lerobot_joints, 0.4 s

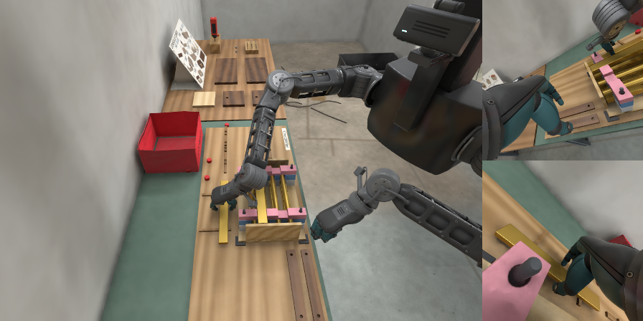R joints 95 25 -118 75 61 -72 87, 672 -215 812, -9 -16 -98, 87 -49 0, 25, tips 15 19 124, 15 75 126, 6 43 74, -10 40 66. L joints 84 49 -78 120 60 -78 57, 515 116 967, 0 0 -100, -97 26 0, 26, tips 15 -18 124, 15 -76 125, 6 -43 74, -10 -40 66. Torso joints 252. Base. Camera 937 372 1698, -36 -61 -70, -86 52 -1
{"right_j1.pos": 95.3, "right_j2.pos": 25.1, "right_j3.pos": -117.7, "right_j4.pos": 75.2, "right_j5.pos": 61.3, "right_j6.pos": -71.8, "right_j7.pos": 87.5, "right_grip.pos": 26, "right_thumb_x.pos": 15.0, "right_thumb_y.pos": 18.9, "right_thumb_z.pos": 124.4, "right_index_x.pos": 15.0, "right_index_y.pos": 75.1, "right_index_z.pos": 125.9, "right_middle_x.pos": 6.0, "right_middle_y.pos": 43.5, "right_middle_z.pos": 74.1, "right_ring_x.pos": -9.8, "right_ring_y.pos": 40.4, "right_ring_z.pos": 66.2, "left_j1.pos": 84.1, "left_j2.pos": 49.2, "left_j3.pos": -77.6, "left_j4.pos": 120.4, "left_j5.pos": 59.9, "left_j6.pos": -77.9, "left_j7.pos": 56.8, "left_grip.pos": 27, "left_thumb_x.pos": 14.9, "left_thumb_y.pos": -18.3, "left_thumb_z.pos": 124.5, "left_index_x.pos": 14.6, "left_index_y.pos": -75.7, "left_index_z.pos": 125.5, "left_middle_x.pos": 6.1, "left_middle_y.pos": -43.3, "left_middle_z.pos": 73.9, "left_ring_x.pos": -9.8, "left_ring_y.pos": -40.1, "left_ring_z.pos": 66.0, "t1.pos": 251.8, "forward.pos": 0.0, "left.pos": 0.0, "turn_left.pos": 0.0}

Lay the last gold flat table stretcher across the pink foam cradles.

{"right_j1.pos": 95.1, "right_j2.pos": 25.0, "right_j3.pos": -117.8, "right_j4.pos": 75.0, "right_j5.pos": 61.2, "right_j6.pos": -71.7, "right_j7.pos": 87.7, "right_grip.pos": 21, "right_thumb_x.pos": 14.9, "right_thumb_y.pos": 23.9, "right_thumb_z.pos": 124.4, "right_index_x.pos": 15.0, "right_index_y.pos": 68.1, "right_index_z.pos": 125.9, "right_middle_x.pos": 6.0, "right_middle_y.pos": 43.6, "right_middle_z.pos": 74.3, "right_ring_x.pos": -9.8, "right_ring_y.pos": 40.4, "right_ring_z.pos": 65.9, "left_j1.pos": 84.1, "left_j2.pos": 49.2, "left_j3.pos": -77.6, "left_j4.pos": 120.4, "left_j5.pos": 59.8, "left_j6.pos": -77.8, "left_j7.pos": 56.8, "left_grip.pos": 27, "left_thumb_x.pos": 14.2, "left_thumb_y.pos": -18.4, "left_thumb_z.pos": 124.4, "left_index_x.pos": 14.5, "left_index_y.pos": -75.6, "left_index_z.pos": 125.5, "left_middle_x.pos": 5.7, "left_middle_y.pos": -43.3, "left_middle_z.pos": 73.5, "left_ring_x.pos": -9.8, "left_ring_y.pos": -40.1, "left_ring_z.pos": 65.4, "t1.pos": 251.8, "forward.pos": 0.2, "left.pos": -0.1, "turn_left.pos": 0.0}
